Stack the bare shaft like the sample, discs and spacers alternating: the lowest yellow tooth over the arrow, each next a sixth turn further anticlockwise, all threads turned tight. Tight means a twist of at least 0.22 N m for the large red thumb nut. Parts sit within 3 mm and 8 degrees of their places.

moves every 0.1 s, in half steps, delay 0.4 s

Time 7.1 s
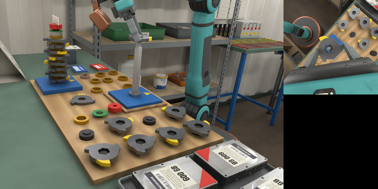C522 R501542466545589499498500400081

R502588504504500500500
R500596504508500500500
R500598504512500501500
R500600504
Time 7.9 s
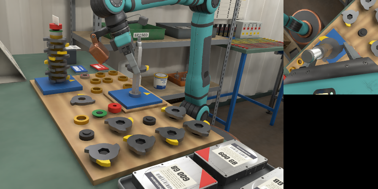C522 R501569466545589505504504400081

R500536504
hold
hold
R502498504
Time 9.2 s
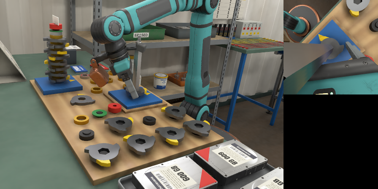C522 R501587467545589507504506400094

R433444531500496500500
R413460564498478500500
R410478594498454500490
R419496616496426500500
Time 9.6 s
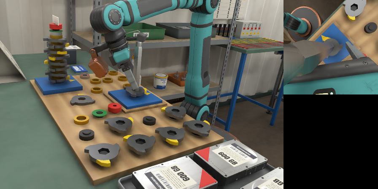C522 R500578467545589507504506400094

R432508625496408502481
R440516627496394500500
R446520627496388500490
R448524625498384498500
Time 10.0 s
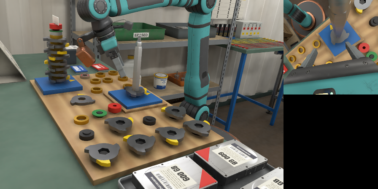C522 R487572477543589512518505402084

R446528625500386496494
R444530629502394496500
R440534627504408496500
R445532615504436498500
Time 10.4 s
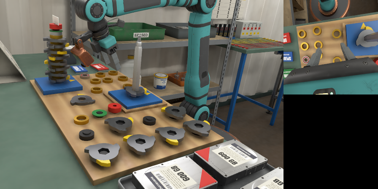C522 R476575497530590531569502427064

R452532594504464500500
R465526564
R480522539500494502500
R491514520
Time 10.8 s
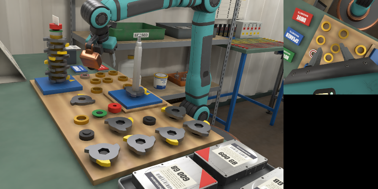C522 R467580517511590543597500476058

hold
R498502504
R500500502
hold
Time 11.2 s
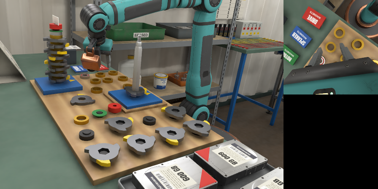C522 R462584527507589545599500486058

hold
hold
hold
hold
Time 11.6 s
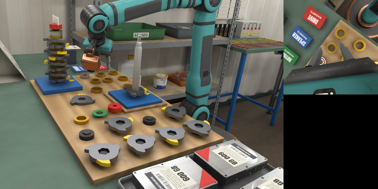C522 R461585528506589545599500486058

R502500500
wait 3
R502514500
R500528498
R500542498
R500544500
R502536500
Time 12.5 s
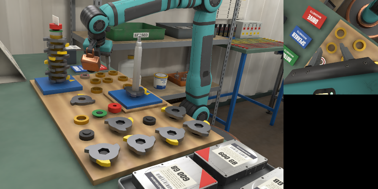C522 R461585528506589545599500486058

R502524502
hold
R502506502500500500473
hold
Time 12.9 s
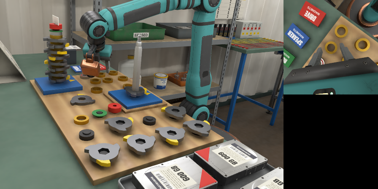C522 R461591527506589545599500486058

hold
hold
R500494500
R500478500
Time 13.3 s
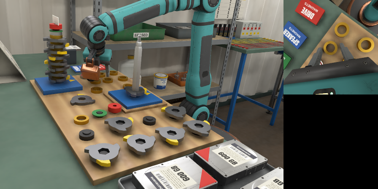C522 R461595527506589545599500486058

R502452500
R504414492500494500500
R507382478500488500500
R514364455500480500500
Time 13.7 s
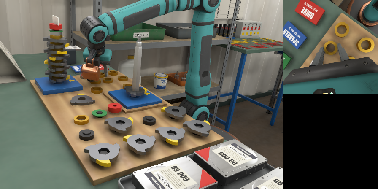C522 R461595527506589545599500486043

R521360435500476500500
R530368417500470500500
R538376404500466500500
R545386398500464500500
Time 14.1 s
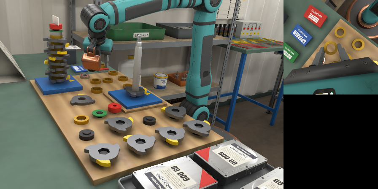C522 R461581525504589545600500490042

R553392393500462500500
R563398393500460498500
R571404391500460498500
R581412392500460498500
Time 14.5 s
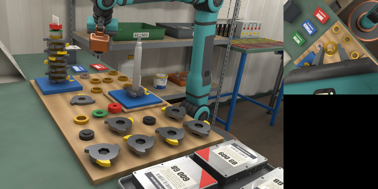C522 R466560512496589545600500507042

R589422394500462500500
R599434395500466500500
R606446401500470500500
R598464413500476500500
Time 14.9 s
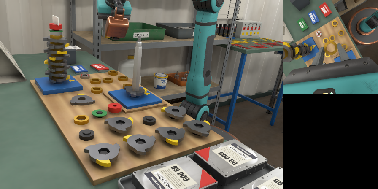C522 R476543494487589543596500529042

R583484430500482500500
R558498453500488500500
R535506472
R519506487
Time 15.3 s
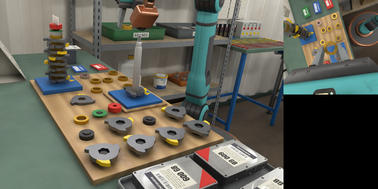C522 R491533477478589540588500547043

R510504494
hold
hold
hold
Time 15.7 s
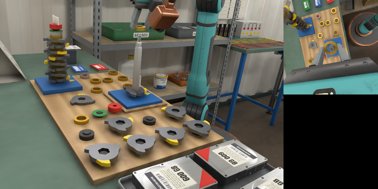C522 R500533469476589539585500553043

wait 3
R500496504
hold
hold
R500518504
R500540504
R500564502
R500572502
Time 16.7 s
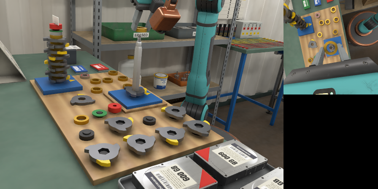C522 R501533468476589539585500553043

R500568502
R500562504
R502568504
R502580502
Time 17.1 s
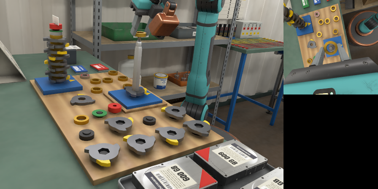C522 R501538468476589539585500553043

R502594504496500504500
R502604504494500506500
R502606504492498508500
R502604504492498508500
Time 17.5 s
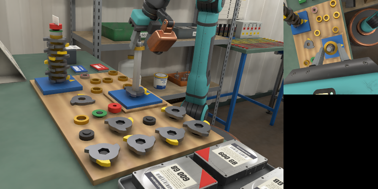C522 R501550468476589539585500553042

R502596504
R502582504
R502562504
R502542504
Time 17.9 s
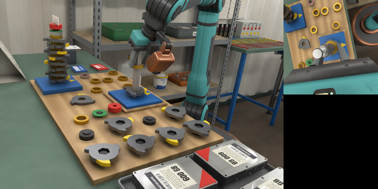C522 R501566468473589537585504553042

R502522504
R502508504500502500500
R502502504
hold
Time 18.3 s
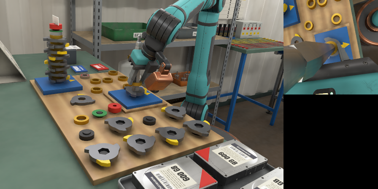C522 R501581468470589535584507554042

hold
R502500504500500498516
R502494504
R500476504
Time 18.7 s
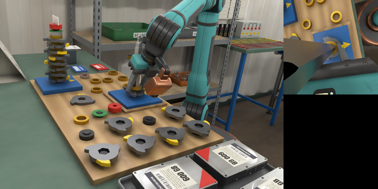C522 R501583468470589535584507553042

R502460502
R506452494
R511456481
R522466453500494500500
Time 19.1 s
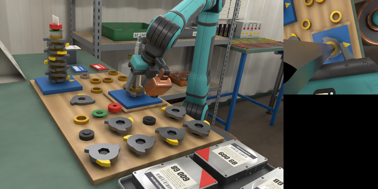C522 R501584468471589535584507553058

R528480421502488498510
R521498391502480498500
R502516372504472496524
R478530365504468496500
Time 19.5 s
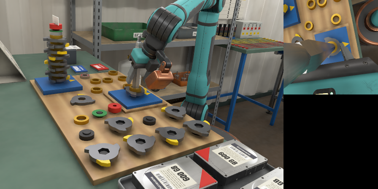C522 R501578467471589535584507553058

R460536366504466494511
R450532368504466496500
R450526370504470496500
R461518388502476498500
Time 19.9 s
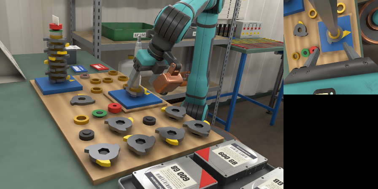C522 R504576451469589533579505561083

R474514407502484498500
R485510439
R492510464
R497506482
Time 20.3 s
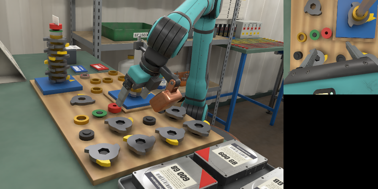C522 R497582429466589530567501575094

hold
R500500498
hold
hold
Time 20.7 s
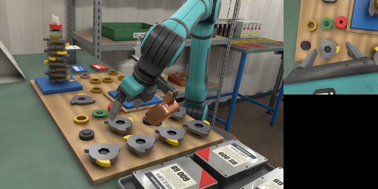C522 R493585416465589528561499579094

hold
hold
R500508502
R498522500
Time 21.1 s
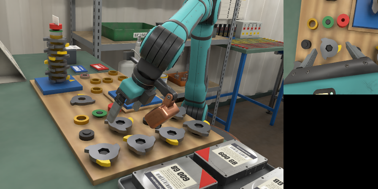C522 R493585415464589528561499579094

R498532500
R500532502
R500524502
R502516502
R500508502
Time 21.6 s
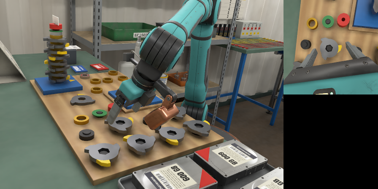C522 R493587415464589528561500579094

R502502502498500500472
hold
hold
hold
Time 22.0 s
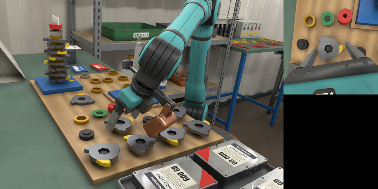C522 R493592415464589528561500579094

R500494502
R500478502
R500458504
R498436508500498500500
R497418512500494500500
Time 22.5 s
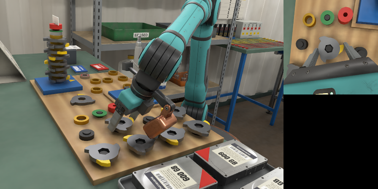C522 R493592415464589528561500579081

R495396524500486500500
R496376538500480500500
R501366556498472500500
R505362566498466500500
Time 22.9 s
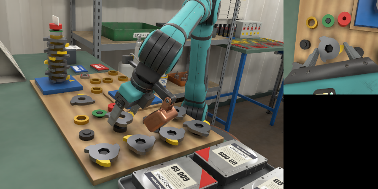C522 R492587415465589527561500579081

R511364576500462500500
R518368581500460500500
R522374589500458500500
R524380597500458500500
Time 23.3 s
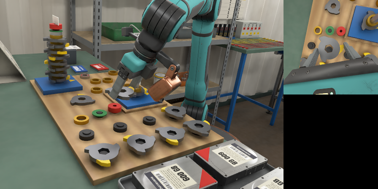C522 R492568421462590523551500586081

R525390607500458502500
R525402615500460502500
R524424627500462502500
R524448631500466502500
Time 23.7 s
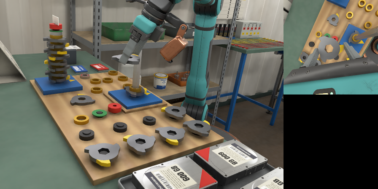C522 R494547434458590513530500595081

R519478619500474502500
R514500597500482502500
R509512564
R506512540
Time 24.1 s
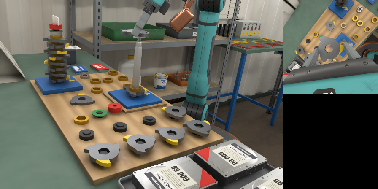C522 R498533453456590503507500600081

R505506522500498500500
R505502512
hold
hold
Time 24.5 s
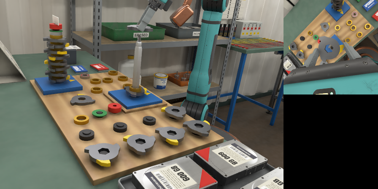C522 R500533468455589498497500600081

hold
R500516502
R500538500
R500560500
R500570500
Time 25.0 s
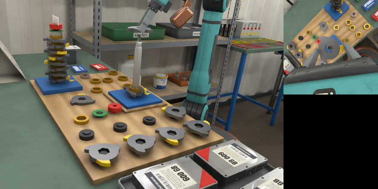C522 R501534469455589498496500600081

R502566502
R502560504
R502562504
R502572504
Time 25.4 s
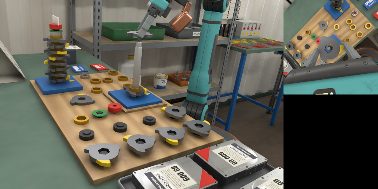C522 R500539469455589498496500600081

R502586504498502500500
R502596504496502500500
R502600504494500500500
R502600504
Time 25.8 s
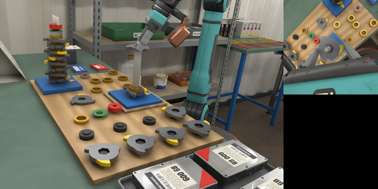C522 R500550469455589498496500600081

R502592504
R502580504
R502558504
R502538504
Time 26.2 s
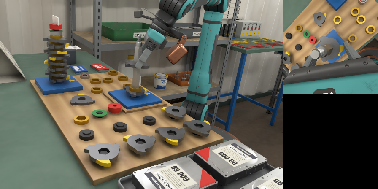C522 R500565469455589497497502600081

hold
hold
R502498504
hold
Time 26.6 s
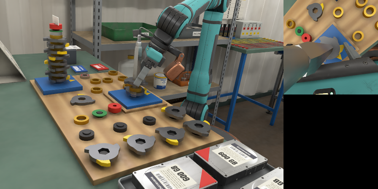C522 R500580469455589495496503600081

hold
R502496504500500500513
R502492504
R502476504
R504460504
R514450509
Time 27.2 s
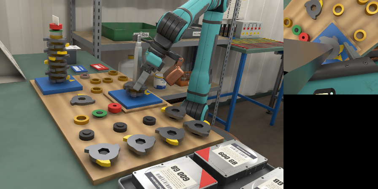C522 R500582469455589495496503600081

R529452521
R547468554
R554486594502500500489
R542506628
